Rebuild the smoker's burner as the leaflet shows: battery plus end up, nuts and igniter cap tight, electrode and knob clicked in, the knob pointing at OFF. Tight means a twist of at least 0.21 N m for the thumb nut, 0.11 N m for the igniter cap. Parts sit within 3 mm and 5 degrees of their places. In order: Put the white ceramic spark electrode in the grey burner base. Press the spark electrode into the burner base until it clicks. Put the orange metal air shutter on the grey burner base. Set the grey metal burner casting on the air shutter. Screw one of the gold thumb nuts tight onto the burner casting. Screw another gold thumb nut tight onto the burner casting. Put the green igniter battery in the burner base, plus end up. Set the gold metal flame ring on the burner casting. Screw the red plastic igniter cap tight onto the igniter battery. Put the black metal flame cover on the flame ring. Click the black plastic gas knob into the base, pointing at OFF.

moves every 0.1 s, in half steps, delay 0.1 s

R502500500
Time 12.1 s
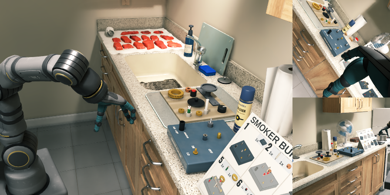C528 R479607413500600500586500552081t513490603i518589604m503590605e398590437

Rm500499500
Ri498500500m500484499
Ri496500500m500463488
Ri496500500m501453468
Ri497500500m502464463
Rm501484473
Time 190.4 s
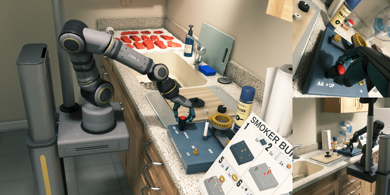C528 R538648487501600500598499479023t506521604i521556605m506558605e441568481

hold
Rt514522493i497489497
Rt511516496i498492498m499492497
Rt504506499i499497499m500497499
Rt499499500i501500500m500501500
Ri500501500
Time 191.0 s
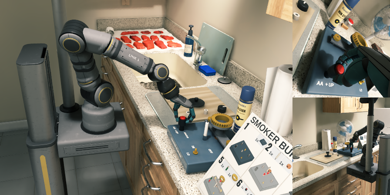C528 R538648486500600500598500478025t507520604i521557605m505558605e442568481

Rt500498500i500502500m500502500
Rt501498500i500502500m500502500
Rt502494500i500505500m500506500
Rt504492500i499507500m500508500
Rt504494500m500505500
Rt504497500i499504500
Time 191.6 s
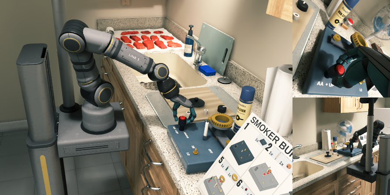C528 R538648487500600500597500478037t508514604i521563605m506565605e442568481

hold
hold
R503496501
R503476503
R505456509500498500500t501503501i500497500m500497500
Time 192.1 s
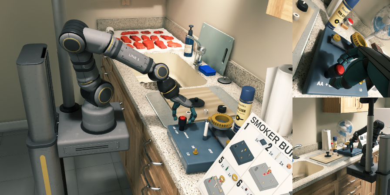C528 R538648487500600500597500477043t512512604i520566605m506567605e442568481

R513458532500494500500i499498500m500498500e499508484
R522476560500488500500t501511499i499495499m500495499
R537500591500482500500t500501500i500499500m500499500
R543516610500478500500t500508498i500495499m500495499
R547524621500476500500t500498500i500500501m500500501
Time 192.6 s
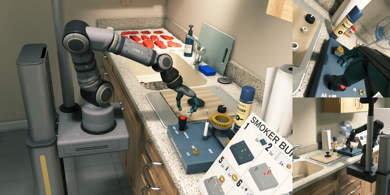C528 R543642498500600500599500485033t513518604i520563605m506563605e444568480

R548526623500476500500
R548526625502476499500
R548526623502476499500
R548524623501476497500i500500499
R550522623501476497500
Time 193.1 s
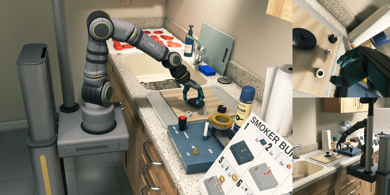C528 R553648525499600500600501503033t513517604i520563606m506563606e460563500

R550524623501476497500
R548526617502476499500
R539524599502480499500
R530518576502484499500
R517512545
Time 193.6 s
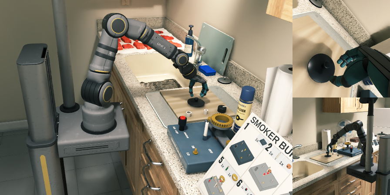C528 R563653550500600499598501520033t513517604i520563605m506563606e471568523

hold
hold
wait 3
R501498497
R501498496
hold
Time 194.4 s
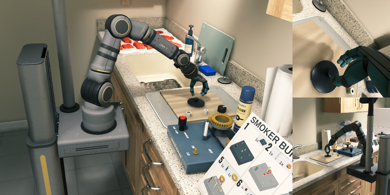C528 R564654554500600500597500523033t513517604i520563605m506563606e473570525

R501498497
hold
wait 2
R499512498
R497524499
R498532501
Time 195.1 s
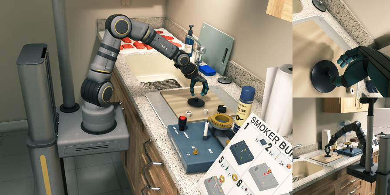C528 R564655554500600500597500523033t513517604i520563605m506563606e473570525

R498532501
R500524500
R499518498
hold
hold
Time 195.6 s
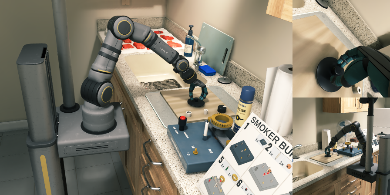C528 R564661554500600500597500523033t513517604i520563605m506563606e475571527

hold
Rt500502500i500498500m500496499
Rt500504500i500496500m500494499
hold
Rt500504500i500496500m500495500
Ri500496500m500496500
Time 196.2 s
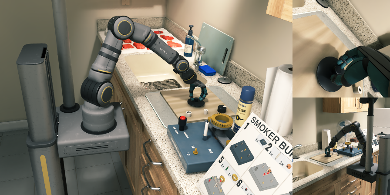C528 R564661554500600500597500523027t513519604i520559605m506558605e476572527

Rt500503500m500496500
Rt500503500i500496500m500495500
Rt500503500i500496500m500496500
Rt499503500m500496500
Rt499504500i500496500m500501500
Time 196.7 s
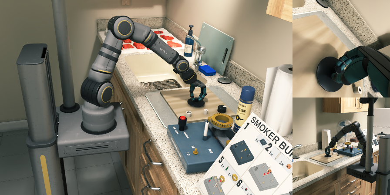C528 R564661554500600500597500523017t513523604i520554605m506552605e476572527

Rt500499500i500496500m500501500
Rt500501500i500499500m500499500
Rt500506498i500499499m500495498
Rt501512497i499497499m499493498
Rt501512497i499496499
R502492499
R502482499i499495498m500495498
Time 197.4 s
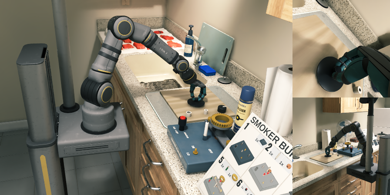C528 R564661554500600500597500523013t513526604i520552605m505550605e476572527

R502468499
R501458497t501512496i499494497m500494497
R501466497t501513496i499493498m500493497
R501480497t501515495
Rm500493497
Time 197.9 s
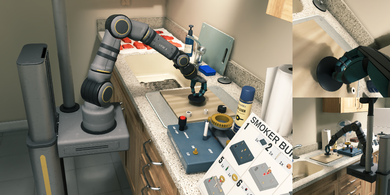C528 R564655554500600500597500523012t513526604i520552605m505550605e473570525

Ri499492498
Ri499492497
R501496496
R502482482
R504464463
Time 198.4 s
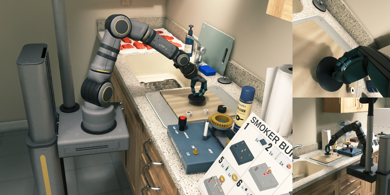C528 R564654554500600500597500523012t513526604i520551605m505550605e473570525

R509442438
R509426419
R511414408
R512412403
R512416399
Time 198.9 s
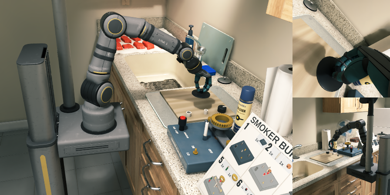C528 R565640539500600500597500523012t513526604i520551605m505550605e469566516

R514422396500500500500
R513436388
R515452381
R515470375
R516486372
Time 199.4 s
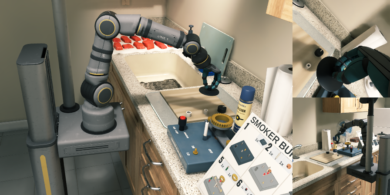C528 R568626515500600500597500523012t513526604i520551605m505550605e466564507

R516498372499500498500
R516506372
R514516373e552514504
R514520377
R512520399
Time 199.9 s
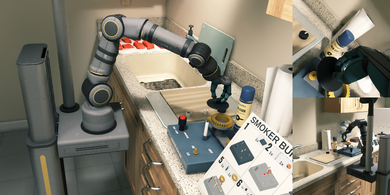C528 R571627487501600501597499523012t513526604i520551605m505550605e473566506

R510518423
R506510456
hold
R501500496
hold
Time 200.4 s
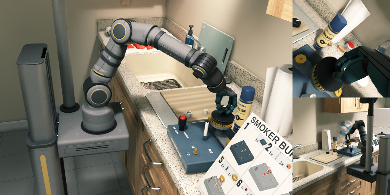C528 R573630474501600500597499523012t513526604i520551605m505550605e482569505

hold
hold
hold
R501498502
R499498503
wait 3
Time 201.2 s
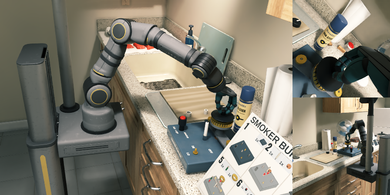C528 R572630474501600500597499523012t513526604i520551605m505550605e481569505

R502502499
R502506499
R502510499
R500510500
R500510500
R500510500
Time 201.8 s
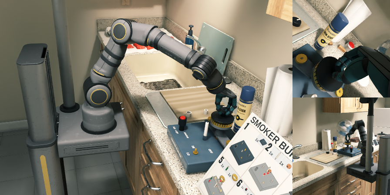C528 R573631474501600500597499523012t513526604i520551605m505550605e482569505

hold
hold
hold
R500500500t500511497i498494498m500495498
Rt500504499i499498499m500498499
